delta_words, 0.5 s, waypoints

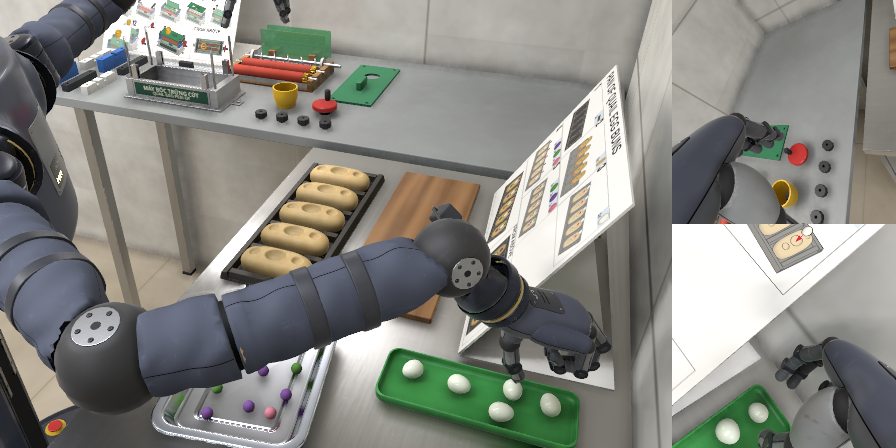R 233 528 490, 15 99 2, 98 -15 10, 50, tips 16 14 124, 24 79 125, 7 80 125, -10 40 66, -22 39 60. L -160 350 1229, 0 100 0, -95 0 -30, 96, tips 15 12 123, 21 -106 124, 4 -106 125, -13 -107 122, -28 -104 102. Camera 605, 0 56 83, 100 1 0

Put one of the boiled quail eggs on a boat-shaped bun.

R right 11 down 12 near 4 cw 3 tipright 1 close 1t500500500i500499500m500500500r500500500l501501499 L right 0
